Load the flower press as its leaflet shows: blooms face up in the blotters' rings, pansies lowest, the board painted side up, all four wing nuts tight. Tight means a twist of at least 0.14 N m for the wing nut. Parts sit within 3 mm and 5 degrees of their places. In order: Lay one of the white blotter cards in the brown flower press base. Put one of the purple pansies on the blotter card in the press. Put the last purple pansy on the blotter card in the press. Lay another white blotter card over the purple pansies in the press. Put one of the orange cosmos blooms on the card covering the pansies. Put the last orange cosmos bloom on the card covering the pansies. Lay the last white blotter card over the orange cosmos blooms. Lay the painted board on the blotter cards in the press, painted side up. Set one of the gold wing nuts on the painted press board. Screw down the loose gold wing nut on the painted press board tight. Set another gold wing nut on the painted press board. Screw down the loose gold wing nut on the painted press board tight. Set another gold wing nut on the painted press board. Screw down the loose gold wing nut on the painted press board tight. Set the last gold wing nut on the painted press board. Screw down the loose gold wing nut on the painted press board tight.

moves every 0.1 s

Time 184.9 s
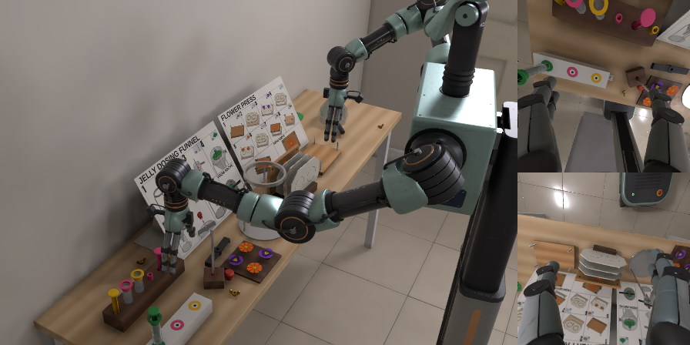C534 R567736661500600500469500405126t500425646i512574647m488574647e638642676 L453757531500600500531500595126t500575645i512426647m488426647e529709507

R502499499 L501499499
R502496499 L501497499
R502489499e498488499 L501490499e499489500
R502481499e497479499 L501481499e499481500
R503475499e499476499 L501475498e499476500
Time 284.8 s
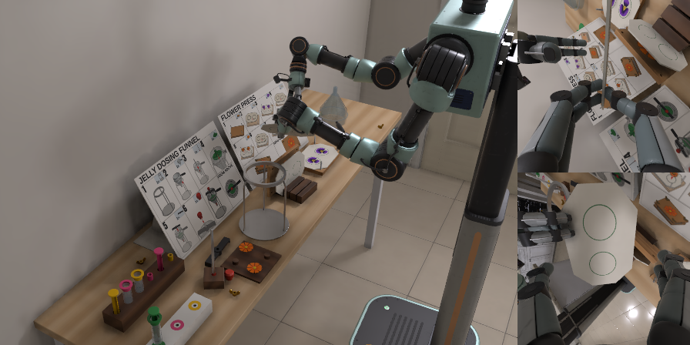C534 R535740689491579439488560579126t500418641i512582642m488581642e614702694 L522739668488562577491577437000t500507644i512493646m488493646e599722589

Rt500497499
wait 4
R501499499 L501499499
hold
hold
hold
R501505495499500500500
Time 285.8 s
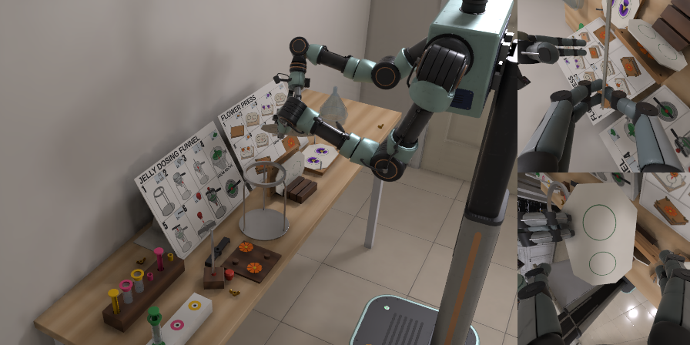C534 R534740689491579439488560579126t500416640i512583641m488583641e614702694 L522739668488562577491577437000t500507644i512493646m488493646e599722589

R500512490498499499500
R499518485497499499500
R498518484496499500500
R500517485 Li500517491m500515493
R500514488
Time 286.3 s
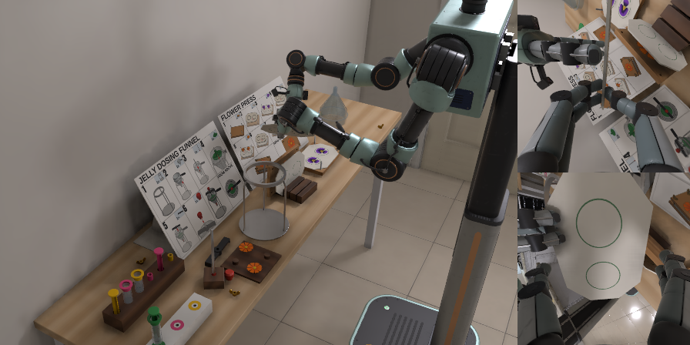C534 R533749682493575435487564576126t500416640i512583641m488583641e613702692 L522739668488562577491577437000t500507644i512493646m488493646e599722589

R501508493
R501502497
hold
Rt500506504i500495503m500495503
Rt500514505i500487505m500488505
Ri500487505m500488505
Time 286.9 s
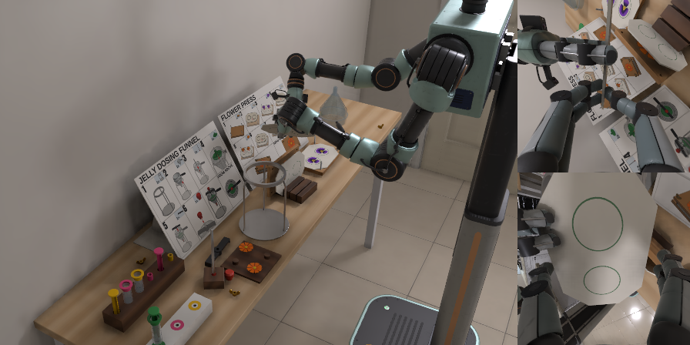C534 R533751680492576435487564576126t500419642i512581643m488581643e613702691 L522739668488562577491577437000t500507644i512493646m488493646e599722589

Rt500509502i500489503m500490503
Rt500493498i500497502m500497502
Rt500496500i500497502m500496502
Rt500502501i500495502m500494502
Rt500508504i500491502m500490502
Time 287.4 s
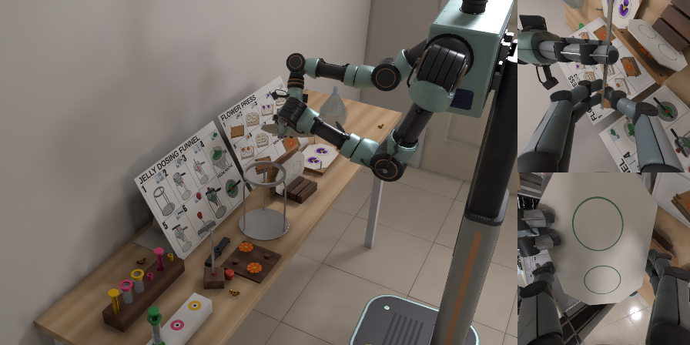C534 R533751680492576435487564576126t500423644i512569648m488569648e613702691 L522739668488562577491577437000t500507644i512493646m488493646e599722589

Rt500509504i500490501m500490501
Rt500509504
Rm500493501
Ri500493501
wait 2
Lt500490496i500509496m500508497
Lt500501500i500501500m500501500
Lt500501500i500498500m500499500
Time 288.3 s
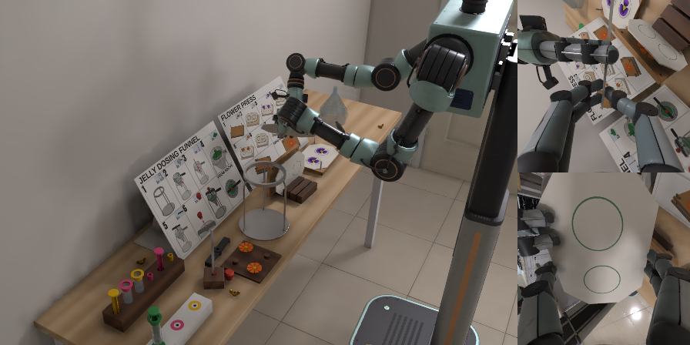C534 R533751681492576435488564576126t500423645i512567647m488567647e613702691 L522739668488562577491577437000t500508645i512493646m488492646e599722589

Lt500502500i500497500m500497500
Lt500503499i500496499m500496499
Lt500506500i500494500m500493500
Lt500507500i500494500m500495500
hold
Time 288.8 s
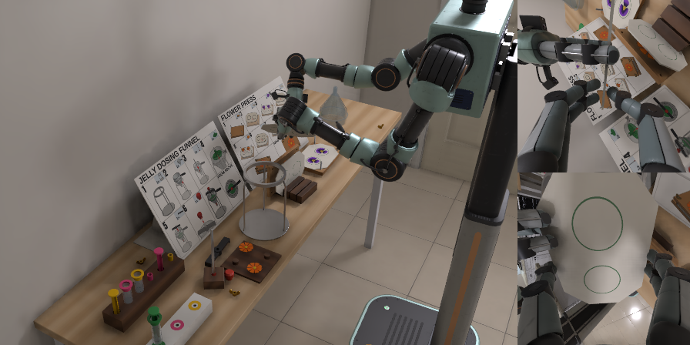C534 R533751680492576435487564576126t500423645i512567647m488567647e613702691 L522739668488562577491577437011t500515645i512487646m488486646e599722589

hold
Rt500508503i500491502m500492502 Lm500499500
L502496496
L503490489
L504486483
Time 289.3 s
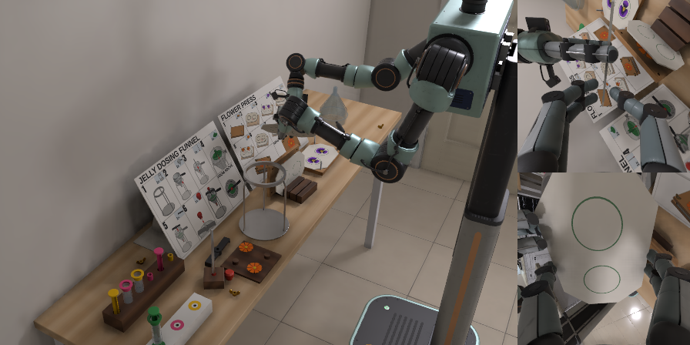C534 R533751680492576435487564576126t500423645i512567647m488567647e613702691 L523737666488562577491577437015t500517645i512484646m488484646e599722587

L504484480
R509502503503499501500 L503487484
R522509512508497502500
R536516521512496503500
R545519527515495503500 L502499501
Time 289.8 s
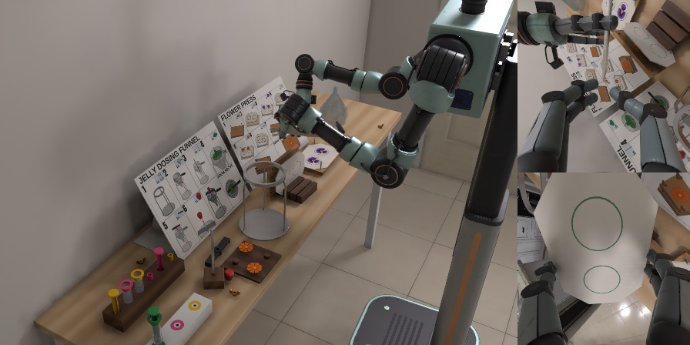C534 R541755685492582443483555581126t500423644i512567647m488567647e620709689 L523733660488562577491577437015t500517645i512484646m488484646e598723582

R549520528517494504500
R550522528518493504500
R548523525518491504500
R546525524518489504500
R543525521517486503500
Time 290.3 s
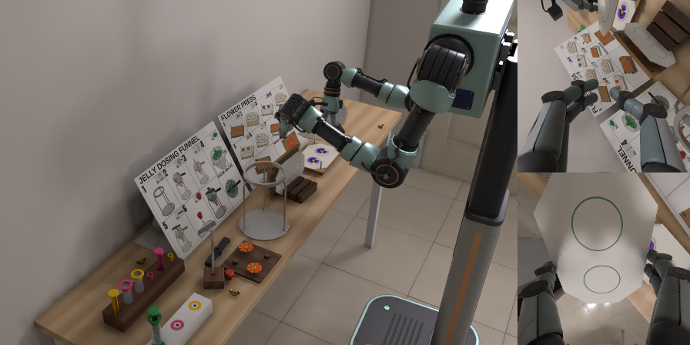C534 R568768701491596473465523591126t500423644i512566647m488567647e643721683 L524732660488562577491577437015t500517645i512484646m488484646e598723582

R541526519516482502500
R538527516515479501500
R533526512514477501500
R528524509513475500500
R524522507511474499500
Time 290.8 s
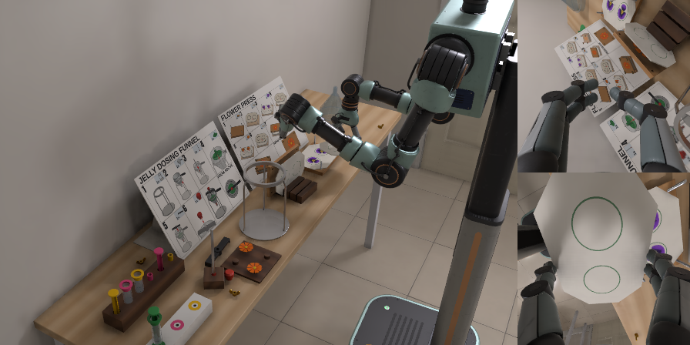C534 R586782709496600495430500572126t500423644i512566647m488567647e659725677 L524732660488562577491577437015t500517645i512484646m488484646e598723582

R520519505510475499500t500507503i500491502
R516516504508478499500
R511510502505484499500
R506504501503492499500
hold
